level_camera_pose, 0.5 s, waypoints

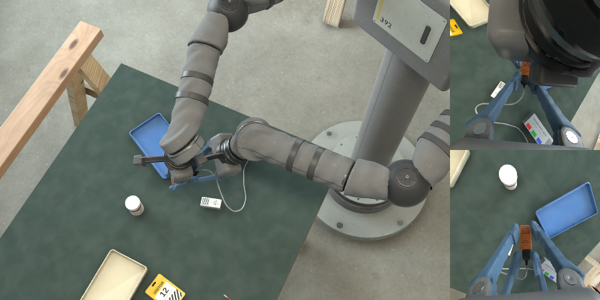R -236 1298 528, -23 97 5, -29 -12 95, 24. L -181 1273 536, -66 75 1, -20 -19 96, 16. Camera 2211, -7 90 42, 100 8 0
R441824382477597505471488595024 L455818384434575501480481596016

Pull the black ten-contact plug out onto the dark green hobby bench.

R441824382477597505471488595000 L458816384434575500479481596000
